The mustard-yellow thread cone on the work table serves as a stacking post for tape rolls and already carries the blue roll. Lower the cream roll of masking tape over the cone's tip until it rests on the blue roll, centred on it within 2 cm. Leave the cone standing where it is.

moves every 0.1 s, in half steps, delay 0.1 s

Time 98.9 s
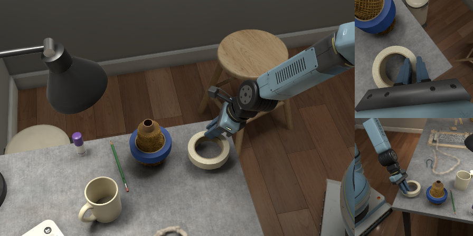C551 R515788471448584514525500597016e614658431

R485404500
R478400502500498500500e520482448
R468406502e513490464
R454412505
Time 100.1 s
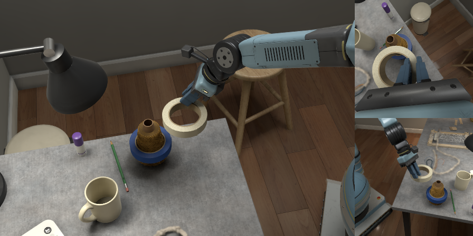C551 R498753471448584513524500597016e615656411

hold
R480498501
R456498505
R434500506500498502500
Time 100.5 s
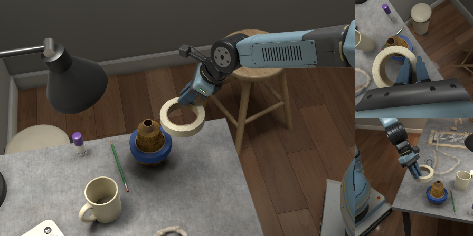C551 R495752471448584513523500597016e613657411

R423498507
R419506508499498502500
R425518506
R448536507500498502500
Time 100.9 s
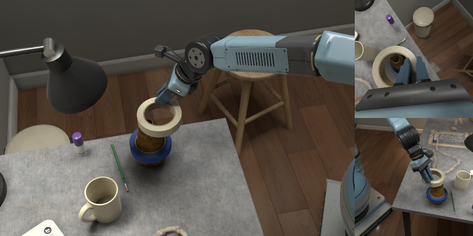C551 R479754473447584512522500598016e602666412

R469550502
R488552501
R496548501
R500538502e491510515
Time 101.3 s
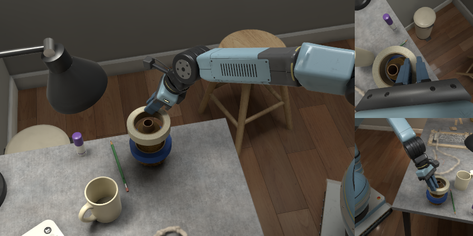C551 R473765473446584512521500598016e594674414

R500532502
R502524500
R501518498
R500508502
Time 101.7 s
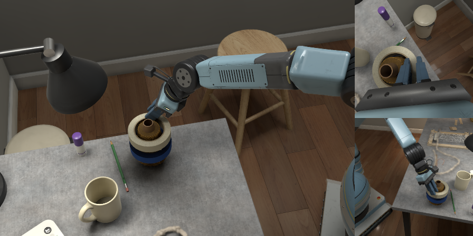C551 R473772473446584512521500598016e592676416

R500500502500500500510
R500496502500500500508
hold
hold
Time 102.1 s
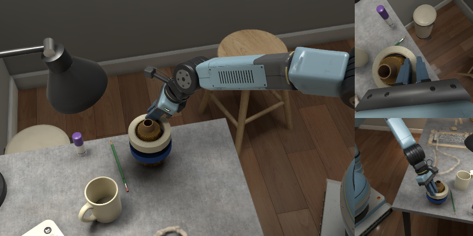C551 R473772473446584512521500598020e592677416

hold
hold
hold
hold
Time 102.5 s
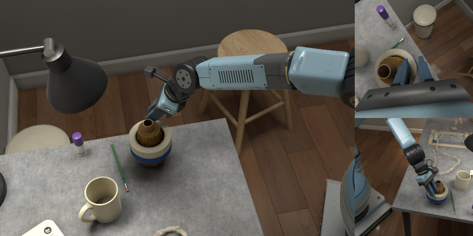C551 R473772474446584512521500598024e592677416

R510482499
R520462499
R535440499
R545428499500500498540
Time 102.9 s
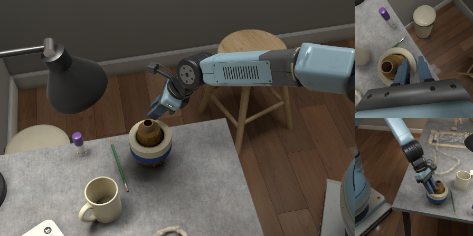C551 R476767473446584512521500598024e594674416

R553416497500500498540
R553416499500500498540
R547428498500500498540
R535448499500500498540
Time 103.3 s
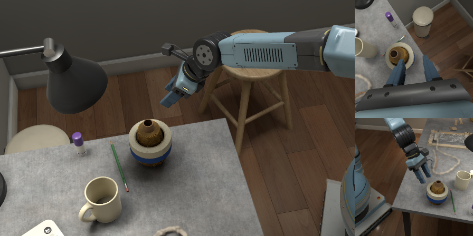C551 R487750473447584512521500598048e605663412

R518474499500500500540
R506490500500500500532
hold
hold
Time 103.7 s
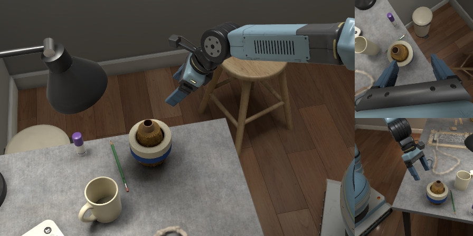C551 R491745473447584512521500598084e611659411

hold
hold
hold
hold
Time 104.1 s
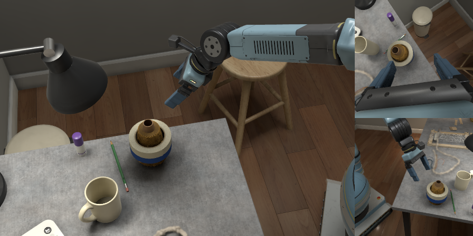C551 R490745473447584512521500598094e611659411

hold
hold
hold
hold
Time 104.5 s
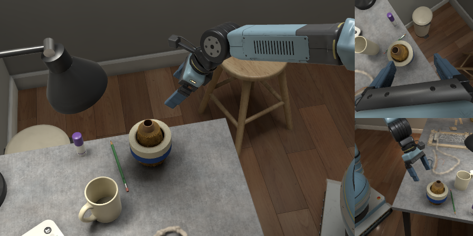C551 R490745473447584512521500598094e610659411

hold
hold
hold
hold
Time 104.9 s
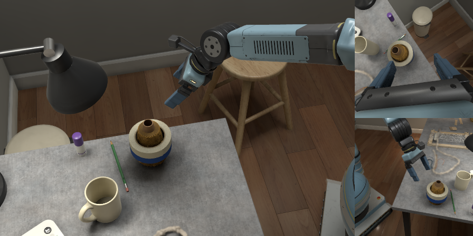C551 R490746473447584512521500598094e610659411

hold
hold
hold
hold
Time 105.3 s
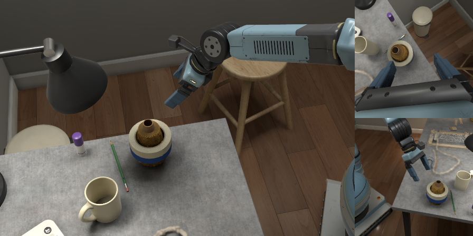C551 R490745473447584512521500598094e610659411

done
